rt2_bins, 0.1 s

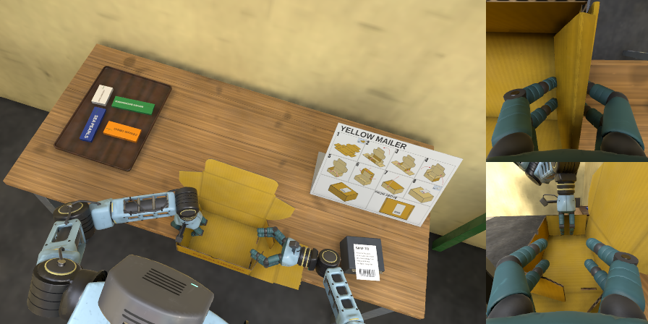R 405 -152 902, 1 98 -18, 100 -1 -1, 55, tips 19 -35 131, 19 36 132, -19 36 131, -19 -37 131. L 406 81 830, 0 -1 -100, -2 100 -1, 21, tips 18 18 128, 19 -20 129, -19 -20 129, -19 17 128. Base. Camera 20 -93 2085, 48 6 -88, 30 -95 10

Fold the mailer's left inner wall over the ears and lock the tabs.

0 128 128 128 128 128 128 128 128 128 128 128 128 128 128 128 128 128 128 128 128 129 128 125 128 127 240 128 128 128 128 128 128 128 128 128 128 128 128 128 128 128
